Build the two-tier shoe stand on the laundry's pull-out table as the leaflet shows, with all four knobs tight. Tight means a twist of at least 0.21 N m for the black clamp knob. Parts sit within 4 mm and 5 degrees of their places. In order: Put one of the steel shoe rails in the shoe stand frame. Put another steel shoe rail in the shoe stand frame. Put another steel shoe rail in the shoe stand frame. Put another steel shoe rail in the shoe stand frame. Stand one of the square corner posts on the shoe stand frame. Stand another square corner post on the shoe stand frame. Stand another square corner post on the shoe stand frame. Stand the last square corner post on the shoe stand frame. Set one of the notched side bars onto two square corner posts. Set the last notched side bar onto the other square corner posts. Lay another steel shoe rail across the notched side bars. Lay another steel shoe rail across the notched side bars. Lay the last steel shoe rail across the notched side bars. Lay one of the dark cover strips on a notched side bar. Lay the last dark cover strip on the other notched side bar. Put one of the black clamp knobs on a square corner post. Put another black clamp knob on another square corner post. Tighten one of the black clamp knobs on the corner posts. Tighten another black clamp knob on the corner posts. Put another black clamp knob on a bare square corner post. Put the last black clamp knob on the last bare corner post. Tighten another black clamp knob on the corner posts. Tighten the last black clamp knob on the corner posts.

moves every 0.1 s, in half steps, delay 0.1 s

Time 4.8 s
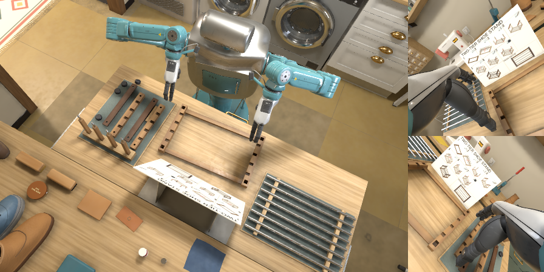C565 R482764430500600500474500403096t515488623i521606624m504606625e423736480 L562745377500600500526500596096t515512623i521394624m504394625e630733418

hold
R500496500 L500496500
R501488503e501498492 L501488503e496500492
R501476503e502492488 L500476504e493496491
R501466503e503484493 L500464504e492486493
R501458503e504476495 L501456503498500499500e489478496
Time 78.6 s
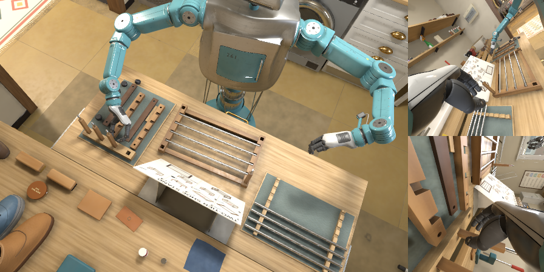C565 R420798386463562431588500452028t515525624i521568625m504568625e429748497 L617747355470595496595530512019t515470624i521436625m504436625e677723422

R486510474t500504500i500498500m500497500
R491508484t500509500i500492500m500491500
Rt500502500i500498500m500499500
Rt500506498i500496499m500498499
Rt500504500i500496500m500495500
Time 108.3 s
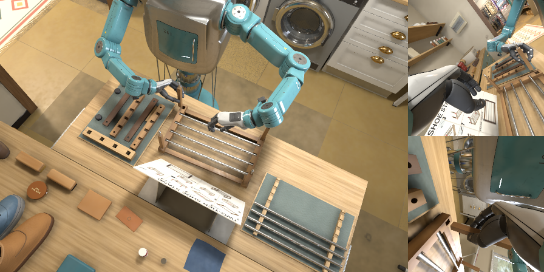C565 R489787432572562467541500591012t515534624i521561625m504561625e407767479 L527747374470595501595530495019t515470624i521436625m504436625e598723429

R506518502
R500516500500500500500
R498508499
hold
hold
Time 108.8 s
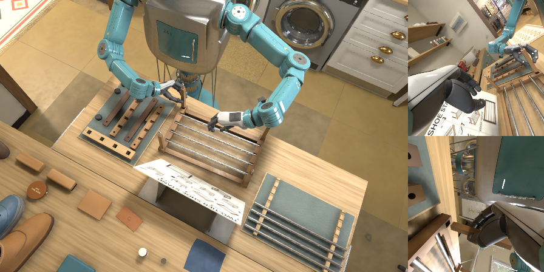C565 R490789433573562469539500592012t515534624i521561625m504561625e408768480 L527747375470595501595530495019t515470624i521436625m504436625e598723429

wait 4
R500498500
hold
hold
hold
R498506499501494498500
R496512499501490498500
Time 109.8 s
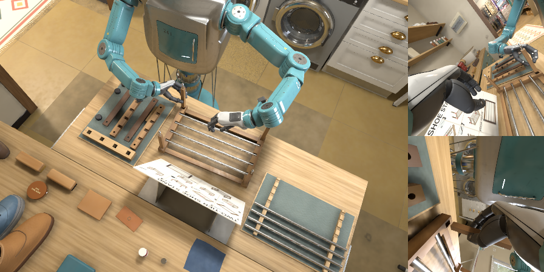C565 R490789433573562470539500592012t515534624i521561625m504561625e409768479 L527747375470595501595530495019t515470624i521436625m504436625e598723429

R499516497501492498500
R500520500
R500522500
R500520500
R500512500
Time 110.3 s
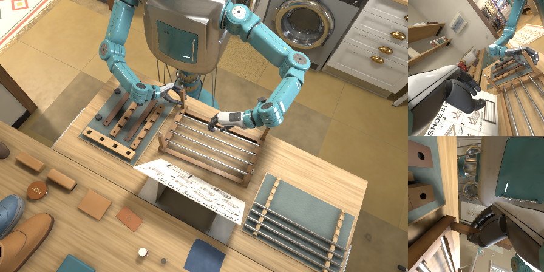C565 R490794432575561473534499594012t515534624i521561625m504561625e410769479 L527747375470595501595530495019t515470624i521436625m504436625e598723429

hold
hold
R500516500502500501500
R500528500t500507498i500495498m500497499
R500522500t500502500i500498500m500499500
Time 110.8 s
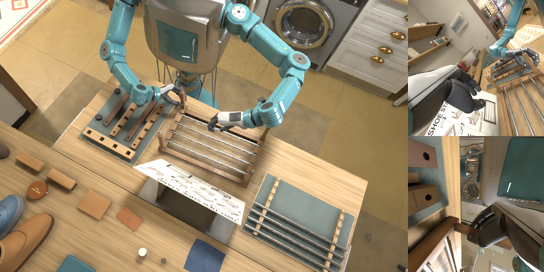C565 R490797432575561474534498594012t515534624i521561625m504561625e411770480 L527747375470595501595530495019t515470624i521436625m504436625e598723429

Rt500499500i500501500m500501500
R500502500t500499500i500501500m500501500
Rt500499500i500502500m500502500
Rt500498500i500503500m500503500
Rt500494500i500505500m500506500
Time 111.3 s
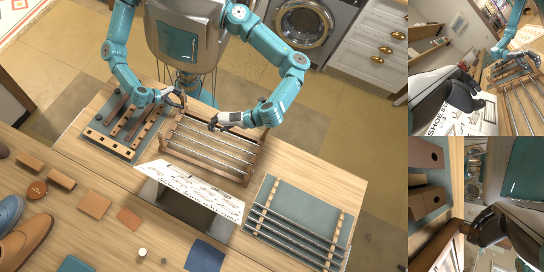C565 R490799432575561474534498594016t515532624i521563625m504563625e411770480 L527747375470595501595530495019t515470624i521436625m504436625e598723429

hold
hold
Rt500498500
R490496503i500501500
R476492508t500499500
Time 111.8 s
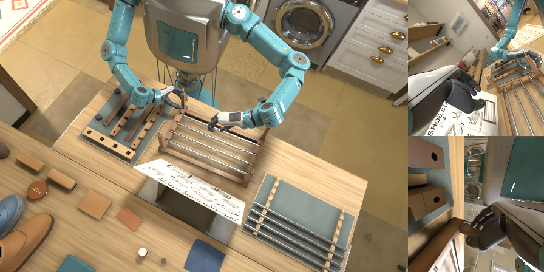C565 R489799433574561474534498594027t515526624i521568625m504568626e411770480 L527747375470595501595530495019t515470624i521436625m504436625e598723429

R465488513e466494511
R465488513
R469492508502502501500t500495500i500504500m500504500
R476496502507510503500
R475498497511518504500
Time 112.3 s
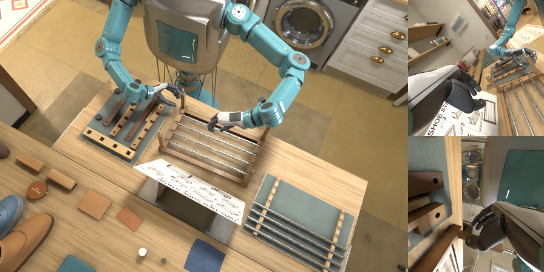C565 R482797435574562473536498593032t515523624i521570625m504571626e405770483 L527747375470595501595530495019t515470624i521436625m504436625e598723429

R470500495515524506500
R466502494519528507500
R464500493519532507500
R464500493519532507500
R462500492518532509500
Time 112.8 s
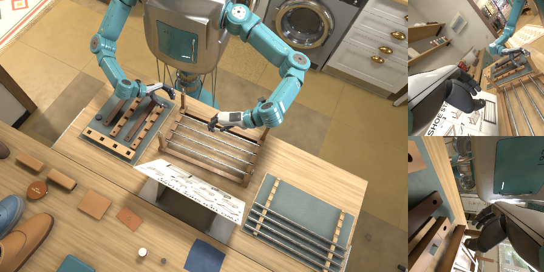C565 R473797433562571466558487581036t515521624i521572625m504572626e398770488 L527747375470595501595530495019t515470624i521436625m504436625e598723429

R462502492520530510500
R462500492521530508500
R464500493519532507500
R464500493519532507500
R463502490519532507500
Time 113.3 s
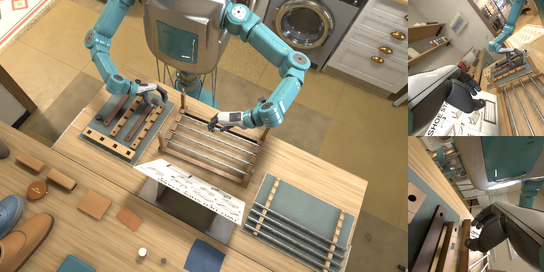C565 R463798431546581464579480558036t515521624i521572625m504572626e392769493 L527747375470595501595530495019t515470624i521436625m504436625e598723429

R463500490519532507500
R463500490518530509500
R463500490518530509500
R463502490519532507500
R463502490519532507500e478482509
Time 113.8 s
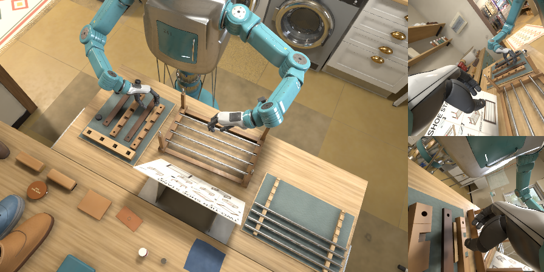C565 R452798429530590468593479529036t515521624i521572625m504572626e386766497 L527747375470595501595530495019t515470624i521436625m504436625e598723429

R463500490520532510500e479480505
R463500490518532509500
R465502491519530507500
R463500490519530507500
R461500490519532507500
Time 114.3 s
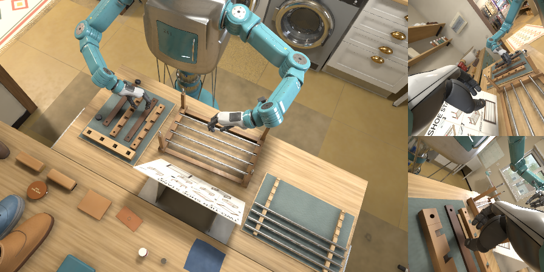C565 R442799427516596478599483498036t515521624i521572625m504572626e382763499 L527747375470595501595530495019t515470624i521436625m504436625e598723429

R464502488518532509500
R464502488518532509500
R462502488521532508500
R463502490519528507500
R469502492514524508500
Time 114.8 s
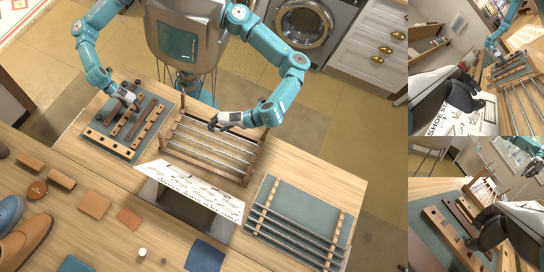C565 R431799424504600494594494465036t515521624i521572625m504572626e379759498 L527747375470595501595530495019t515470624i521436625m504436625e598723429

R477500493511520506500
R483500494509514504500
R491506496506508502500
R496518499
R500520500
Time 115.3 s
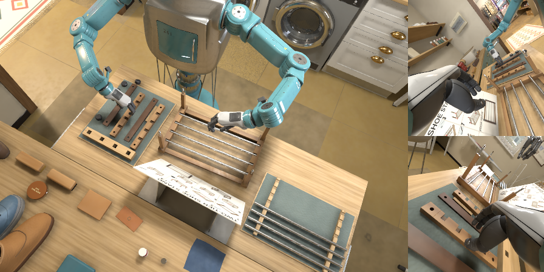C565 R427800423500600500589500455036t515521624i521572625m504572626e379757497 L527747375470595501595530495019t515470624i521436625m504436625e598723429

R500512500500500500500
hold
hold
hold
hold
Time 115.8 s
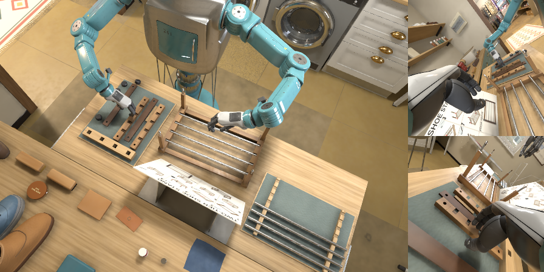C565 R427802423500600500589500455036t515521624i521572625m504572626e379758498 L527747375470595501595530495019t515470624i521436625m504436625e598723429

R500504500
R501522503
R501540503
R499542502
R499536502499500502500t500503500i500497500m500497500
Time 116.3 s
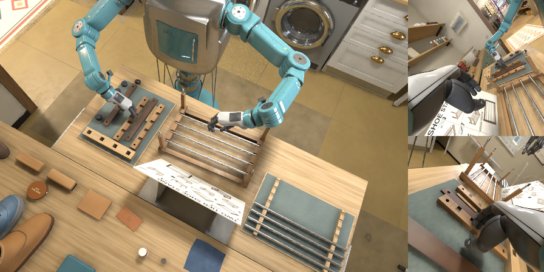C565 R427807423501600499589498455034t515521624i522571625m504571625e380760498 L527747375470595501595530495019t515470624i521436625m504436625e598723429

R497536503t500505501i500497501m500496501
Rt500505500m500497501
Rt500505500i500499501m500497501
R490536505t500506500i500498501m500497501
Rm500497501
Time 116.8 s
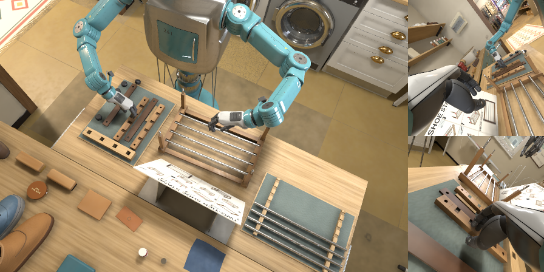C565 R428807423503600497589497455023t515527624i522566624m505565624e380761499 L527747375470595501595530495019t515470624i521436625m504436625e598723429

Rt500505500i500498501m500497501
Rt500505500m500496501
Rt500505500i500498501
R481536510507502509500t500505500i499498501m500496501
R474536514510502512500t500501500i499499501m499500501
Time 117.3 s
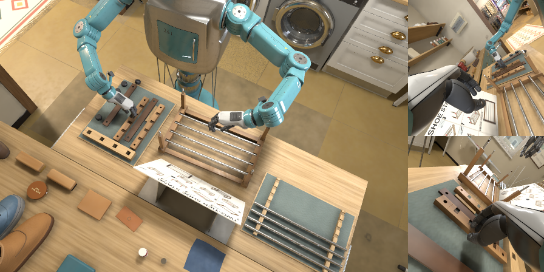C565 R429807423503600497589496455013t515535625i522563625m505562625e381761498 L527747375470595501595530495019t515470624i521436625m504436625e598723429

R474538514510502512500t500489500i499505500m499508500
Rt500485499i500507499m500514499
R482540508t500488500i499505499m500510500
Rm500507501
hold
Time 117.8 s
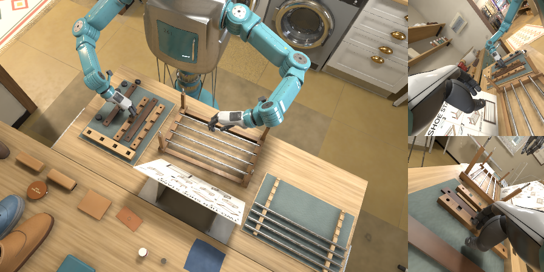C565 R426807424501600499589499454035t515523624i521574624m504571624e380760499 L527747375470595501595530495019t515470624i521436625m504436625e598723429

Rt500499500
R490528505i499499502m500504502
R490516505m500505502
R490514505i499497502
R492514504i499496500
Ri499495500
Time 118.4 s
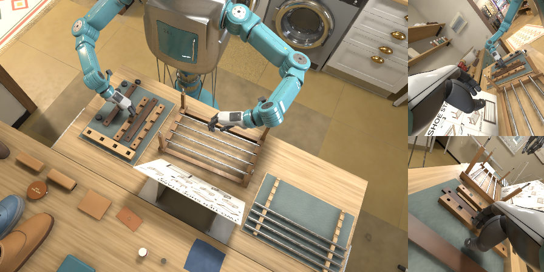C565 R426806424500600500589500454039t515522625i521576626m504574626e379760499 L527747375470595501595530495019t515470624i521436625m504436625e598723429

Ri499494499m501500500
Ri500493499
R495512502i500493499m500499500
R499498504i500493499
R502484507i500493499m500498500
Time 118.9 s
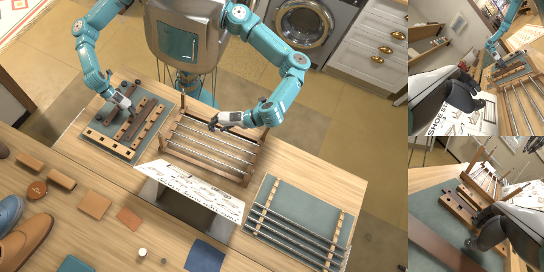C565 R426806424499600501589502454038t515522625i521575626m505575626e379760499 L527747375470595501595530495019t515470624i521436625m504436625e598723429

R506474507501498503500i500494499m500498500
R507476503i500501500
R506498502i500503501
R502516501500500500500i500504501
R500516500
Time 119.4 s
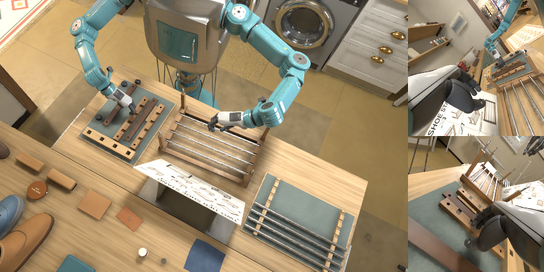C565 R427804425497600502589503455035t515521625i521571626m504572626e379759499 L527747375470595501595530495019t515470624i521436625m504436625e598723429

hold
hold
R509490488499492497500t500502500i500498500m500498500
R517480478497486497500
R518476475497484497500
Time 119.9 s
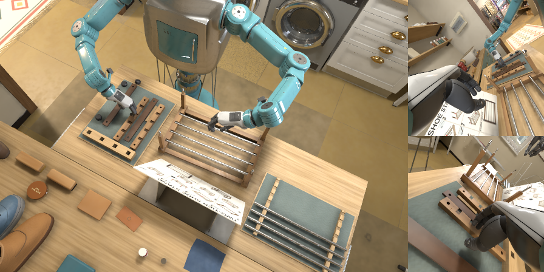C565 R428803424498600501591502458034t515522625i521571626m504571626e380759498 L527747375470595501595530495019t515470624i521436625m504436625e598723429

R516482480499486497500
R509500488499492497500e506492483
R503516497e503500497
R498516499
hold
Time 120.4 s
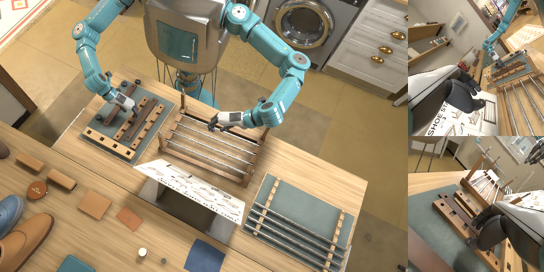C565 R430802420500600500594499465032t515523625i521570626m504571626e382758492 L527747375470595501595530495019t515470624i521436625m504436625e598723429

hold
R500502500
hold
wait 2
R521496523501500498500
R544494547500500496500
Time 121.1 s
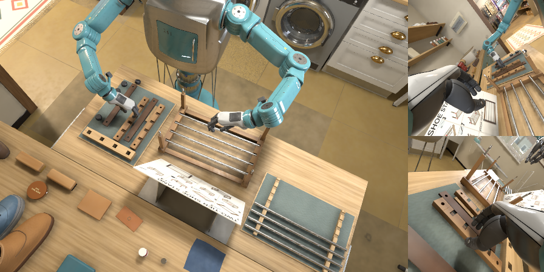C565 R431803421500600499594499465032t515523625i521570626m504570626e382758492 L527747375470595501595530495019t515470624i521436625m504436625e598723429

R558492562498500495500
R561490566498500493500
R561492564498500493500
R555498557498498493500
R538516540
